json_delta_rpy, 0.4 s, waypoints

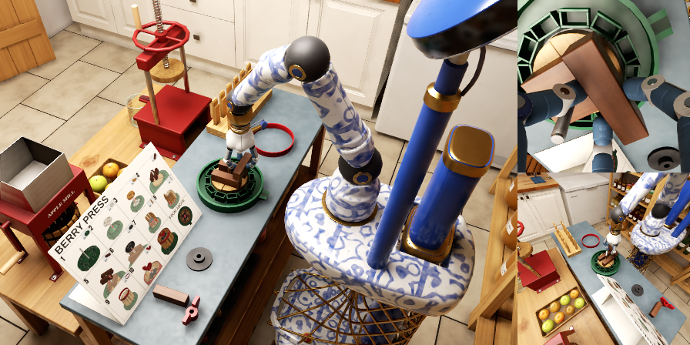R 429 -33 144, 1 0 -100, -54 84 -1, 32, tips 0 -23 146, 23 13 147, -20 10 145. Base. Camera -25 831 1164, 28 -62 -74, -91 -42 1

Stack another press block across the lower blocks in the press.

{"arm": {"position": {"x": 5.0, "y": 0.8, "z": -1.8}, "grip": 0.13, "thumb": {"thumb_x": 0.0, "thumb_y": 1.0, "thumb_z": 0.0}, "index": {"index_x": -5.5, "index_y": -3.5, "index_z": -2.5}, "middle": {"middle_x": 2.5, "middle_y": 1.5, "middle_z": -0.5}}}
